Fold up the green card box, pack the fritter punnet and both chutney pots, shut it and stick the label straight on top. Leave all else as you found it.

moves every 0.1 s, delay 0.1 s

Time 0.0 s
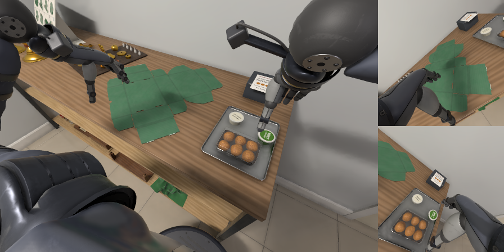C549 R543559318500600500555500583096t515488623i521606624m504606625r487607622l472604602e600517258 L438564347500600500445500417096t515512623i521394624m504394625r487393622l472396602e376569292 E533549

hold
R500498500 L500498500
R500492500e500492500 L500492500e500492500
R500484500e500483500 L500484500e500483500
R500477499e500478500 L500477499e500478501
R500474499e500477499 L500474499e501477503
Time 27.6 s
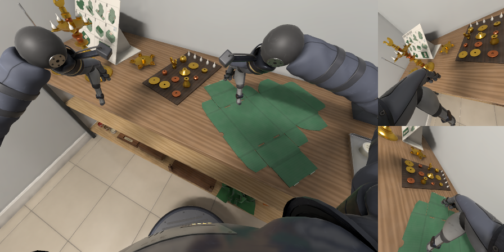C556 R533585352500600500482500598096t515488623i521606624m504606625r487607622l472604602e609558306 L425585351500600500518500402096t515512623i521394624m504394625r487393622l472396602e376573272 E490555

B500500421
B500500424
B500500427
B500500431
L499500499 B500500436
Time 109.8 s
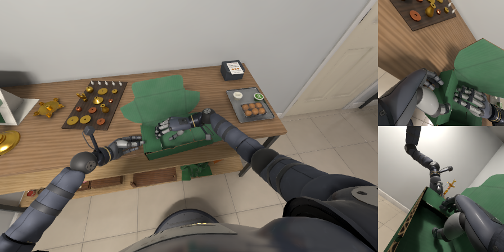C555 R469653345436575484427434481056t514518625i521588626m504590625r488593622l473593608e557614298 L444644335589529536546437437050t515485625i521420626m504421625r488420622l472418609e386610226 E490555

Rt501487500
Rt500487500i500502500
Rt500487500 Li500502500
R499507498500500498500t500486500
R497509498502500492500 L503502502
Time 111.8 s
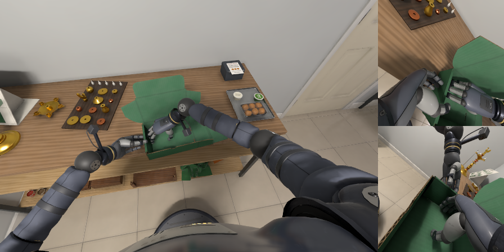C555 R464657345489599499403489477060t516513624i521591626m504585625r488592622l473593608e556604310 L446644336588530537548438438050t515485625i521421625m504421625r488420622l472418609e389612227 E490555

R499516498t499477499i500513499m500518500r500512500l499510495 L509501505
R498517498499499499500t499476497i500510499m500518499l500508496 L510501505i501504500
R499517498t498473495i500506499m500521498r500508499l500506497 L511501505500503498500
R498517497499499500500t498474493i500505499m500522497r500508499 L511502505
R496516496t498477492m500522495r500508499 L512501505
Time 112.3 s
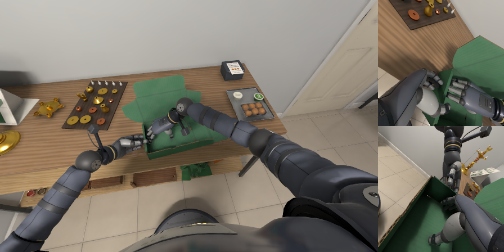C555 R463657345491600499403491477086t516498625i521603625m504596628r488603622l472603603e555603310 L446644336588531537548438438050t515485625i521420625m504421625r488420622l472418609e390613227 E490555

R494515496t499481493i501505498m500522494r500507499 L513501505
R492513495499498499500m501522493r500506498 L513501505i501506501
Rt503497500i501505498m501523493
Rt503504503i500504499m501524493
Rt504507503i500502499m501526491 Li502507501
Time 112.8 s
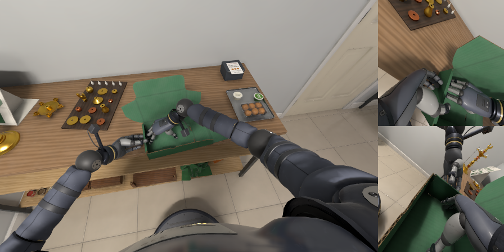C555 R464659345491600499403491478096t514478619i521604625m503599627r488607622l472604603e554604309 L446643337587531538549438438051t515485625i521419625m504421625r488420622l472418609e390613227 E490555

Rt503508503i500502499m502527491
Rt503510503m502527490 Li502508500
Rt503511504m502528490r499504498
Rt501513505m502529490 L514502504501504498500
R490509493499498501500t504514505i500499501m502529490r499502499 L514503503505505501500i501508500
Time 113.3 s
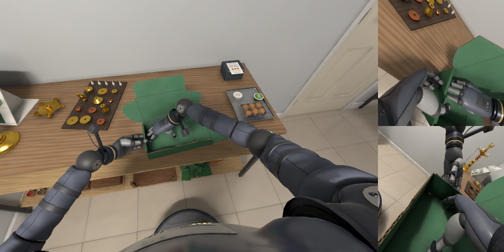C555 R464659345493600499403493478096t514481620i521606624m504601626r488609621l472604603e554603310 L446644337587531538549439439050t515485625i521419625m504421625r488420622l472418609e390613227 E490555

Rt503515505m502530489 L514504502510506504500i501508500
Rt506516505m502530489 L514505502513506506500i501509500
Rt504518505m502531488r499501500 L513506503514506506500
Rt504519505m501531488r499500500 L513506503514506506500
R489509492t504519505m501532488r500499500 L513506502513506507500
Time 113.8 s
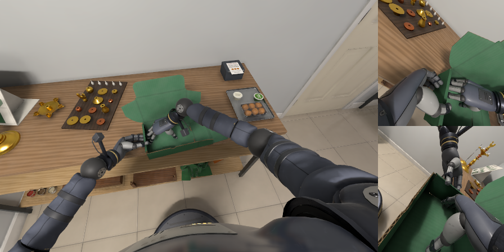C555 R464659345494600500403494478096t515482621i521605624m504603626r487610621l472604603e554603310 L446645336584535542554459427052t519487625i520420625m504421625r488420622l472418609e393615223 E490555

Rm501532488r501497501 L513507502513506507500t494498499
Rt504517505 L512507503514507507500t491498499i503510500
Rt504516504m501532487 L512508502514507508500i504511500
L512509502514506508500t483497500i506511500
Rt504515504 L512511501514506509500t480497500i506512500
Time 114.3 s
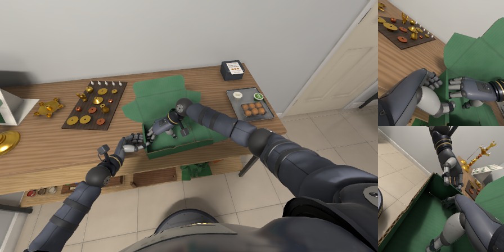C555 R464659345494600500403494478096t515483621i521605624m504604626r488607622l472604603e554603310 L446646336580537548556485419052t530487624i518418625m504421625r488420622l472418609e397617218 E490555

L513513501514506509500t477497500i506514500
Rt504513503 L513514501509506506500t471498499
R489509493t504512503 Lt471499500i505515499
R494508494498498504500m502531487 L509515502502505503500t466500499i505517499
R499507496498498506500t503510502m502531487 L506515501t464500498i505519498
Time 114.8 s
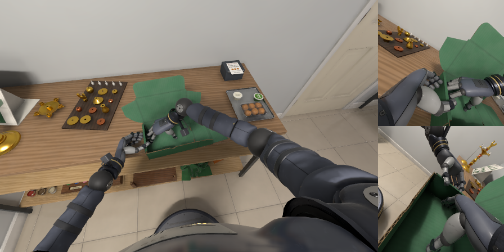C555 R465659346495600500403495478096t515484622i521605624m504606626r488607622l472604603e554603311 L446646336578536552555501417051t533484624i519416626m504421625r488420622l472418609e399618216 E490555

R504506497t504508501 L504516499i505519498
R507507499497498507500t503505501m502526488 L502516498t463499498i504518498
R504508498t504502500m502520490 Lt462498497i503517498
R501509498m501513493
Rm501508495 Lt461497497
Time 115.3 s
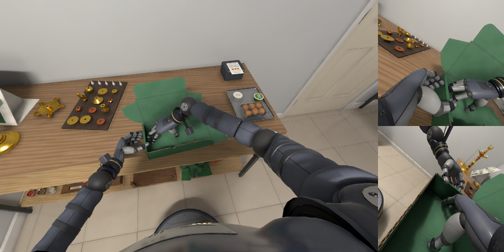C555 R468657346492600499403492477096t516493623i521605624m505622621r488607622l472604603e557603310 L445646336578535552555501417052t533488624i523422625m504421625r488420622l472418609e399617216 E490555

Rm500505497 L504516498i501514498
Rt502499500m500503498
Rm500501499 Lt462496496i500513498
Rm500499500 Lt462495496
Rm500498501
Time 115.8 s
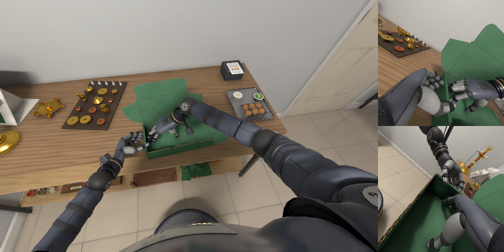C555 R467657346491600499403491477096t518491623i521605624m505618622r488607622l472604603e557603310 L445645336578535552555501417052t531488624i523422625m504421625r488420622l472418609e399618216 E490555

Rm500496502 Li500512499
Rt501501500m500495502
Rt499502500m500495502 Li500511499
Rm500494502 Li500511499
Rm500494501 Li500510499
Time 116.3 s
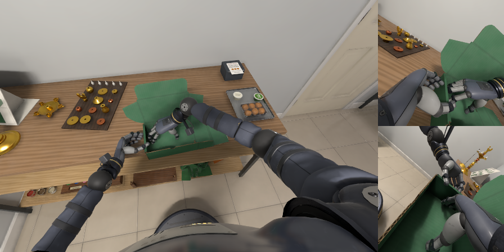C555 R467657345491600498403490476096t519489622i521605624m504611624r488607622l472604603e557603310 L445645336578535552555501416050t530487624i522423625m504421625r488420622l472418609e399617216 E490555

Rt499503501
Lt467497497
Rt498503501 Li501510499
Lt467498497i501509499
hold
Rt498503500
Li501508499
Rt497503500
hold
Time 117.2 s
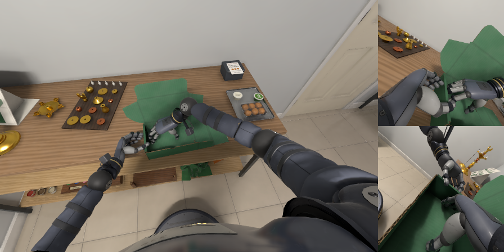C555 R467657345491600498403490476096t518489622i521605624m504606625r488607622l472604603e557604310 L446645336578535552555501416050t529486624i521422625m504421625r488420622l472418609e398617216 E490555

Lt466499498
Rt496508503i500496501m500497500r500497500l500498501 Lt466502498i501505500m500497500r500498500l500498500
R503510500499501503500t497520503i500486501m500488500r500489500l500492504 L501513498496504501500t464511497i501495501m500489500r500490500l500490499
R505510499499503503500i500485501m500487501r500488500l500490505 L500508499491505498500t462522494i501485501m500481500r500481500l500483496
R506511500t498518502i500489500m500487501r500488500l500489504 L500502500488505496500t462530490i502473499m500477500r500477500l500481493
R503511500499501503500t499516501m500488500r500488500l500495502 L498499500487505495500t466529487i502474497m500483500
R502512500i500496500m500495500r500495500l500496501 L494495500488504495500i501482495
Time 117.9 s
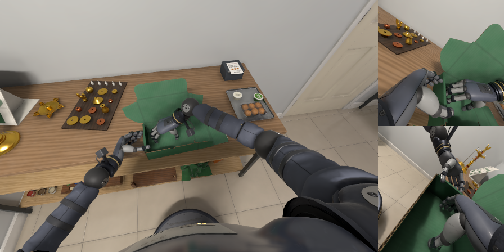C555 R468657345491600499403491479081t515496624i521590626m504593626r488595622l472592608e559604309 L446643336582536545552488415083t514503624i522407627m504403626r488402622l472401605e392614219 E490555

R503511499t499507501i500496500m500495500r500495500l500497500 L491492499489502496500t484510491i499496499r500497500e474479512
R506495499498502505500t498508501i500496500r500497500 L485490497488503502500t492506495i498502501e470472514
R510475500498506507500l500499500 L479488498486506510500t507499503e466466519
R511456502499512508500 L475488502489508518500t520493509
R513450500500517507500t500499500 L474488506494509523500t521493508
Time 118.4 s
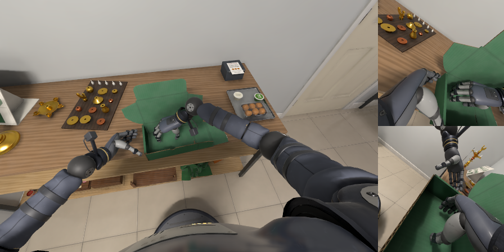C556 R472653344487599498402487484063t515507625i521585626m505585626r488586622l473587609e565604307 L441639333583545531548468418096t493520615i521394624m504394626r488393622l473398603e379602225 E490555

R521461501500519505500t500506500i500496500m500497499 L479490506498511523500t515494505
R533476503499520502500t500499500i499500500m499500500 L485491504501513521500t508497502
R542487506499520500500t500507500i500496500m500498500 L496493499504515519500
R547493507499520499500t500499500i500502500m500501500 L509493492506518517500
R550496508499521499500 L516494487507519515500
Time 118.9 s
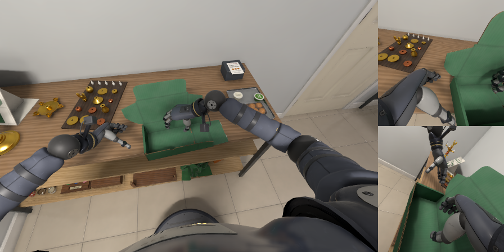C556 R486635346481598504404481518059t515509625i521583626m504584626r488585622l473587609e585601301 L431634334564576514539484409096t515513623i521395625m504394625r488393622l473397603e371591234 E490555

R550496508499521499500 L517494486507519514500
R549499509497519500500 L517493486506520514500
R548504512493518502500 L516493487506520514500
R547510517488517505500 L517494487507520514500
R546515520484516507500 L519496488506519515500
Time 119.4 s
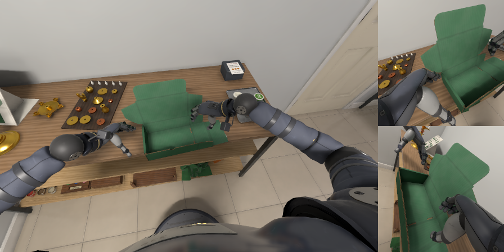C556 R512633352482598505417483553060t515509625i521584626m504584625r488585622l473587609e604596289 L439631327544590505506503400096t515513623i521395625m504394625r488393622l473397603e368587237 E490555

R540518523482515509500 L530501495503514516500
R533520527481514510500 L543507505500509517500
R521523534481511511500 L551511511499506518500
R508525539481509512500 L551512513499505518500e548529555
R491521533482507511500 L538521510499504514500
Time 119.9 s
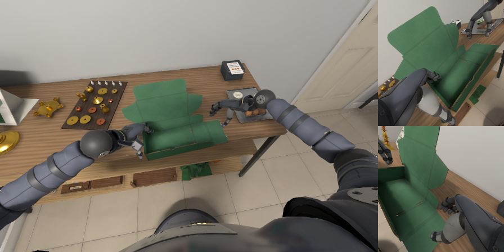C556 R531643364464591479437493577060t515509625i521584626m504584625r488585622l473587609e605595289 L456633326515599501480504402096t515513623i521395625m504394625r488393622l473397603e380598253 E490555

R477515523485506509500 L522532505499502509500
R467510507491503505500 L509543501
R464507494 L502547500
R475504492 L499541498501500500500
L498529497
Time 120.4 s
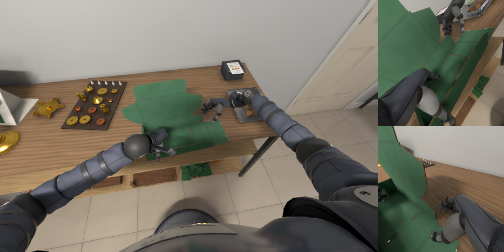C556 R518650373450578463444502583060t515509625i521584626m504584625r488585622l473587609e588601299 L468651329500600499476499403096t515513623i521395625m504394625r488393622l473397603e394607261 E490555

R500500499 L498522497
L497521497e499501494
L496521495t500499500e499501496
L496519496
hold
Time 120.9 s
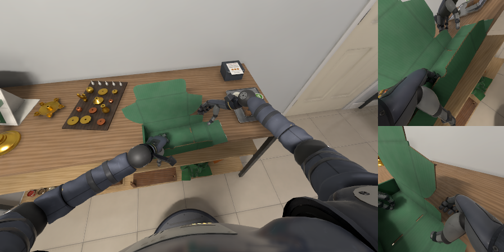C555 R516650372450579464444502583060t515509625i521584626m504584625r488585622l473587609e587602300 L467660330501600505476506403096t515512623i521395624m504392623r488393622l473397603e394610258 E490555

Lm500502503
R500502503 Lm500502504
hold
Li500499500m500502505
L497517499
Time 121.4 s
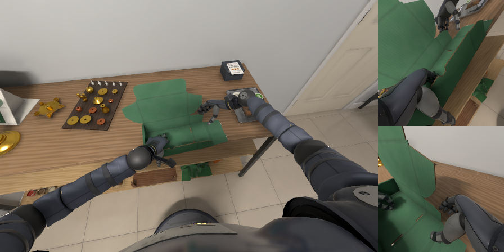C555 R516650372450579464444502583060t515509625i521584626m504584625r488585622l473587609e587602300 L467660329501600507476507403096t515512623i521395624m504392624r488393622l473397603e393610257 E490555

Lm500503504
hold
hold
hold
Lm501502503
hold
hold
Lm501503503
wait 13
R499502484502501500500
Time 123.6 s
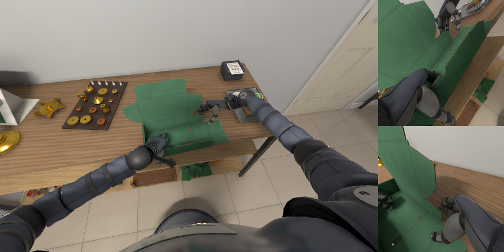C555 R516650372450579464444502583060t515509625i521584626m504584625r488585622l473587609e587602300 L467659329501600508476508403096t515512623i521394624m504393625r488393622l472397603e393610257 E490555

R498502465506502500500e532503469
R493504458511503498500 Lm500503503
R485506461515505497500i500499500
R476506471516506496500i500498500
R470505482515508496500i500497500e492522473
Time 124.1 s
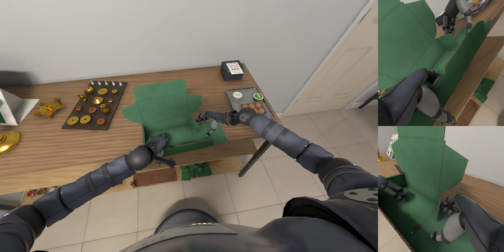C555 R511651355451586484449488585061t515509625i521586625m504584625r488585622l473587609e599603286 L467659330501600508476508403096t515512623i521394624m504394625r488393622l472397603e393610257 E490555

R467504492516509496500e472536468
R465505502518511495500i501498500
R472505508515511495500 Lm501503502
R485504508508506497500
Ri501501500
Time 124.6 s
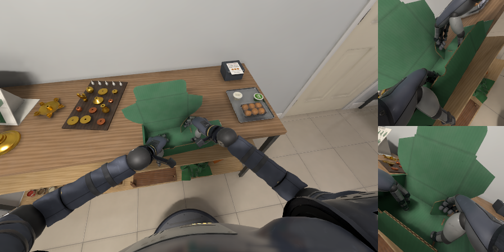C555 R496653353458589517463466586059t515509625i521582625m504583625r488585622l473587609e585620270 L467660330501600508476508403096t515512623i521394624m504393625r488393622l472397603e393610257 E490555

Ri500502500 Lm500504503
hold
Rm499502500
Rm499503500
hold
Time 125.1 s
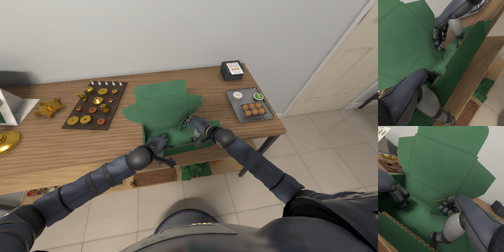C555 R496653353458589518462465586059t515509625i521584625m504583625r488585622l473587609e583621269 L467660330501600508476508403096t515512623i521394624m504393625r488393622l472397603e393610257 E490555

hold
R505500498502501490500 Lm500504503
R511497493504501480500m500503501
R516496492504499479500m500501500
R519497494502495482500m500499500
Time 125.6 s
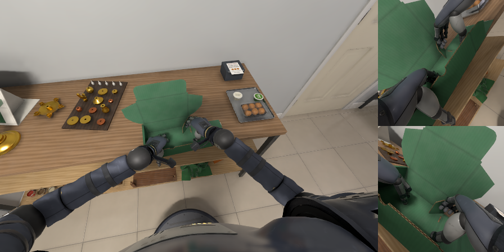C555 R500652351475594522457469585061t515509625i521584625m504586626r488585622l473587609e582622267 L467660329501600508476508403096t515512623i521394624m504393625r488393622l472397603e393610257 E490555

R525499499500486488500
R530499504497479494500
R535500503496480497500
R538500499497484499500 Lm500505503
R542501493498490500500 Lm500504504
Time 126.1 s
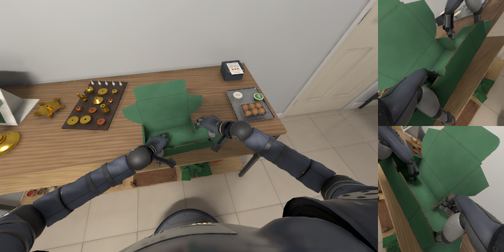C555 R516650349485598516431478569061t515509625i521584625m504585625r488585622l473587609e600608275 L467660329501600508476508403096t515512623i521394624m504394625r488393622l472397603e393610256 E490555

R543502487499496500500
R537504478500501501500
R529505471501505502500 Lm501504503
R519507462502510503500e517488457
R507507458503512504500e507502448
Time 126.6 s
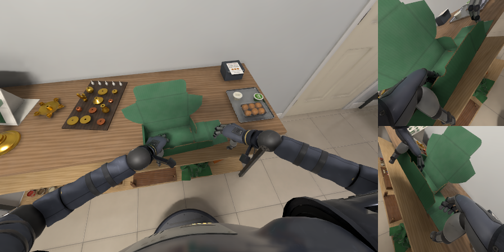C555 R535651336483597517431476568061t515509625i521584625m504585625r488585622l473587609e619591266 L467659330501600508476508403096t515512623i521394624m504394626r488393622l472397603e393610257 E490555

R487507463504512503500
R472507476503511502500
R473505501501509501500
R481503522500506500500
R488502532498503499500
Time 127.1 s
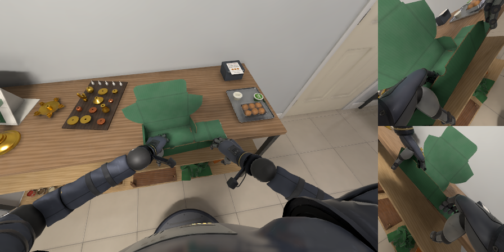C555 R527653325483595526446469578060t515509625i521584625m504585625r488585622l473587609e611603243 L467659330501600508476508403096t515512623i521394624m504393625r488393622l472397603e394610257 E490555

R490501533496501498500
R484499530494500497500
R476498524493499496500m501501500
R470497515492499495500 Lm501504502
R468497506492500495500
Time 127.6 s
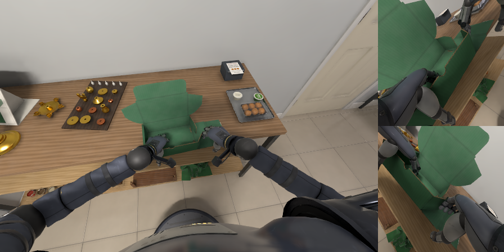C555 R518652338489598518446479581060t515509625i521583625m504585625r488585622l473587609e602612259 L467659330501600508476508403096t515512623i521394624m504394625r488393622l472397603e393610257 E490555

R469497497493502495500
R471497491493504495500m499500500 Lm500504503
R475497485492506495500
R480497483491508495500
R488498489494506497500i500501500
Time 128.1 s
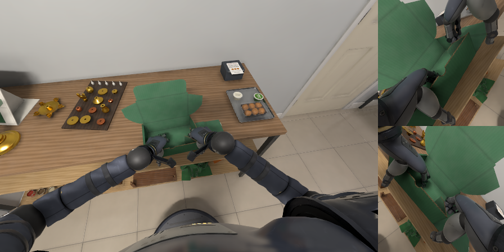C555 R504650332498600504451496587060t515509625i521584625m504585625r488585622l473587609e584621267 L467659329501600508476508403096t515512623i521394624m504394625r488393622l472397603e393610257 E490555

hold
hold
hold
hold
Ri500499500
R500503503
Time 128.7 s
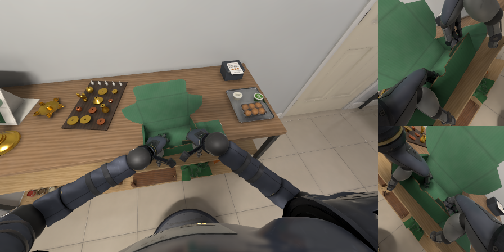C555 R502649330500600501454499589061t515509625i521586625m504585625r488585622l473587609e579623268 L467659329501600508476508403096t515512623i521394624m504393625r488393622l472397603e393610257 E490555

R500504503i501498500
hold
Lm500504504
Ri500498500
hold
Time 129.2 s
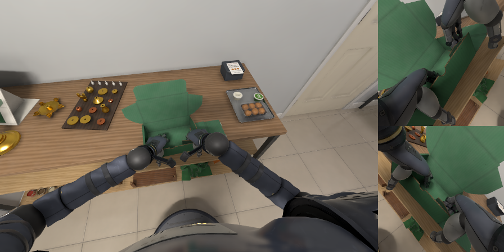C555 R502650330500600501454499589061t515509625i521585625m504585625r488585622l473587609e579623267 L467659330501600508476508403096t515512623i521394624m504394625r488393622l472397603e393610257 E490555

hold
Ri500498500
R500504502499500500500
R500514500497500499500
R500522496496500498500i500498500 Lm501504502
R500517491497502499500 L496518498490501502500
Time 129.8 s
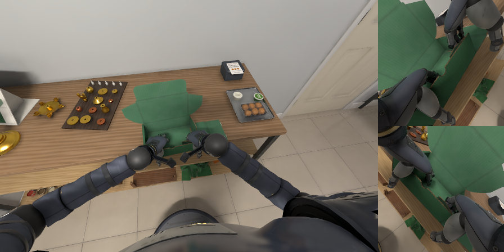C555 R502653329501600499454502589061t515509625i521584625m504585625r488585622l473587609e579623267 L467659330501600508476508403096t515512623i521394624m504394626r488393622l472397603e393610257 E490555

R499508488499504500500 L496518497490503502500
R498502488500505500500 L496518496491503501500
R497502489499505500500i500495500 L496518495491503501500m501504503
R496502489499504500500i501492500 L496518495491503502500
R496502490499504500500i501490500m501499500 L496518496491503502500t500501500
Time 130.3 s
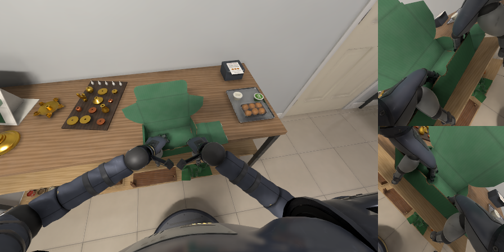C555 R502656323501600498462503592064t515509625i520590625m503586625r488585622l473587609e578624261 L466659329502600508471508405096t515512623i521394624m504393625r488393622l472397603e392609256 E490555

R496502493i501489501m501498500 L496518496
Ri501488501
Ri502487501
Ri502487500m500498500 Lt500499500
Ri502486500m500498500 Lm500504503
Ri502485500m500498500
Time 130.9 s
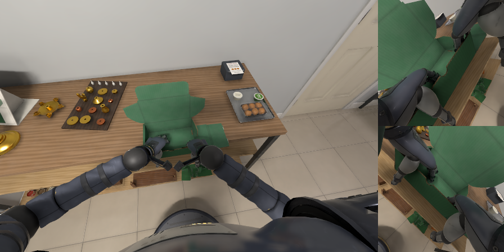C555 R501656321501600498465502594063t515509625i520588625m504585625r488585622l473587609e576625258 L466659328502600508469508405096t515513623i521394624m505393625r488393622l472397603e391608256 E490555

Lt499499500
Ri501484499 Lm499504503
hold
R499500500499498500500t500494500i501490500m500506500r500506500l500503500
R502486510501496500500t500486500i502501502m500515500r500513500l500509497
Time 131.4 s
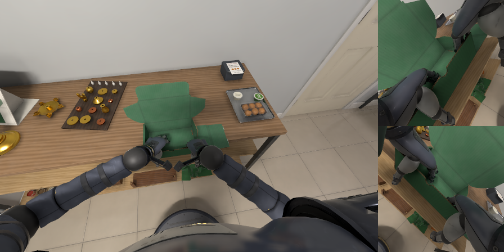C555 R501656322501600498465502594061t515509625i521587625m504584625r488585622l473587609e576625258 L466659328502600508469508405096t515511623i521394624m505394625r488393622l472397603e391608256 E490555

R507471522503493502500t500480498i502511502m500522500r500518500l500513495e513491522
R511466529503490505500i501515500l500513494e522486527 Lt501500500
R514471530500488508500i500514498r500508500 Lt501501500
R515478527497485511500i499509497r500504500
R517483525495482514500i498506498r500503500
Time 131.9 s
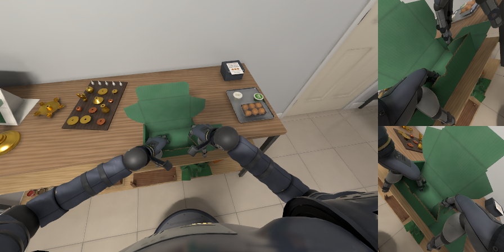C555 R506642333492600500450496587096t515489623i523601626m504606626r488605622l472603603e584620269 L466660328502600508469508405096t515512623i521394624m504393625r488393622l472397603e391608256 E490555

R517485524493480516500t500499500
R517485525493480516500
R517486526493481516500 Lm499505504
R518488525493483516500
R523496523496492518500
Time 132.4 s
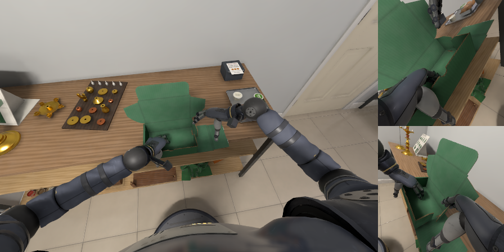C555 R514633344468593482425487565096t515488623i521606624m504606626r488607622l472604602e600607279 L466659328502600508469508405096t515512623i521394624m504393625r488393622l472397603e391608256 E490555

R531507521499502520500
R537517518500510520500e501514469
R539520517500514520500
R539522516500516520500 Lm499504502
R539523516501516520500
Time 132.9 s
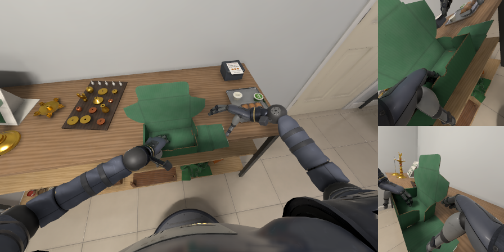C555 R532636353435575487442462572096t515488623i521606624m504606626r488607622l472604602e601610271 L466659328502600508469508405096t515512623i521394624m504393626r488393622l472397603e390608256 E490555

R535524512500516519500
R530525507499517518500 L496518499
R524527499498519516500
R518527492497519513500
R510518494497512507500
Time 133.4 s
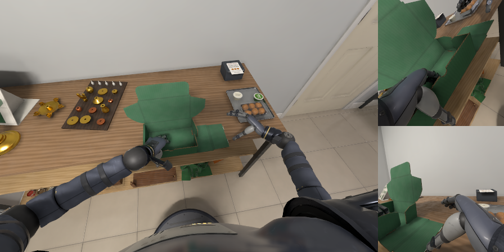C555 R548648356414549513484449585096t515488623i521606624m504606626r488607622l472604602e590620257 L466659328502600508468508405096t515512623i521394624m504394625r488393622l472397603e391608256 E490555

hold
R499502504
R499502503500500500500
hold
R499502502
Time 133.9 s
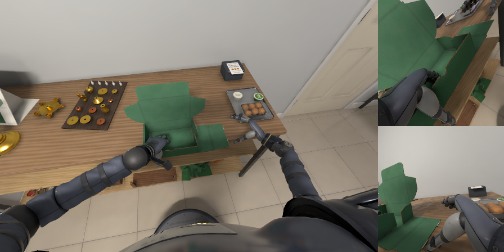C555 R550651355413546519492450586096t515488623i521606624m504606626r488607622l472604602e586622252 L466659328502600508468508405096t515512623i521394624m504394625r488393622l472397603e391608256 E490555

hold
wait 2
Re495502500
Re487505501
Re486506501
hold
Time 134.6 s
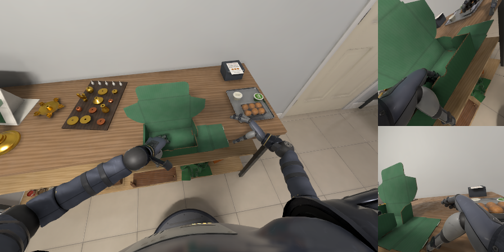C555 R550651355413546519492450586096t515488623i521606624m504606626r488607622l472604602e583623252 L466659328502600508468508405096t515512623i521394624m504394625r488393622l472397603e391608256 E490555

hold
hold
hold
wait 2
R497514502 Lm499505504
R494525501
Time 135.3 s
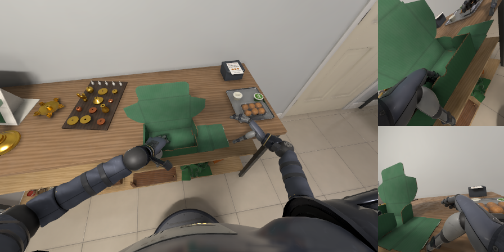C555 R550651355413546519492450586096t515488623i521606624m504606626r488607622l472604602e581624252 L466659328502600508468508405096t515512623i521394624m504393625r488393622l472397603e391608256 E490555

R491522501
R490511501
R485505500 Lm500504503
R481503499
R486502500499501500500
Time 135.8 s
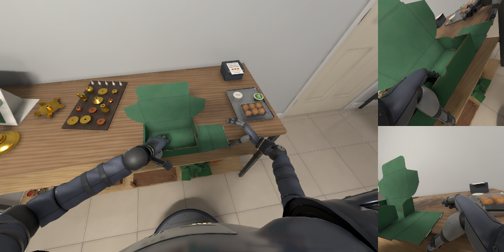C555 R545658354413546519492450586096t515488623i521606624m504606626r488607622l472604602e577626253 L466659328502600508468508405096t515512623i521394624m504394626r488393622l472397603e391608256 E490555

hold
Lm499504502
hold
hold
R499501503t501501500
